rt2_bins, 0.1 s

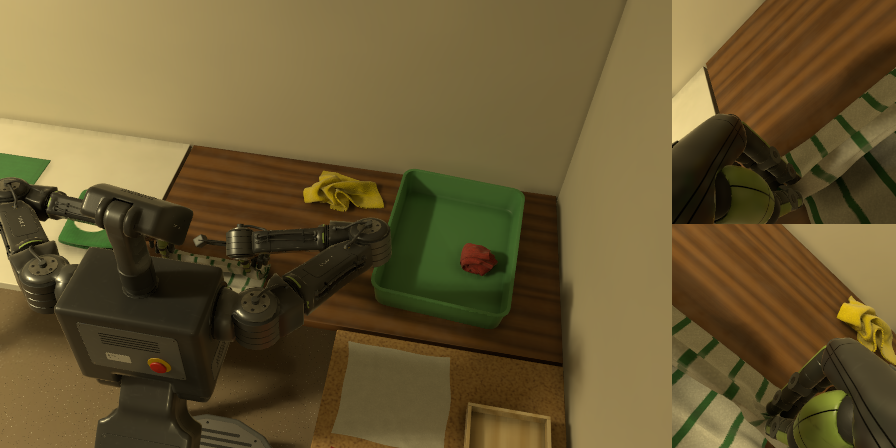R 369 -95 862, -1 1 -100, 100 7 -1, 0, tips 14 36 125, 21 50 126, 4 52 126, -12 47 122, -28 49 110. L 367 123 860, -7 2 -100, -99 9 7, 0, tips 16 -39 125, 22 -52 126, 4 -51 126, -13 -47 121, -28 -49 109. Base. Camera -746 -498 2248, 68 11 -72, 18 -98 2

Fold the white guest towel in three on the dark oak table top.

0 123 128 122 126 130 128 255 128 128 128 128 128 128 128 128 128 128 128 128 128 128 128 123 128 121 130 133 128 254 128 128 128 128 128 128 128 128 128 128 128 128 128 128 128 128 128 128
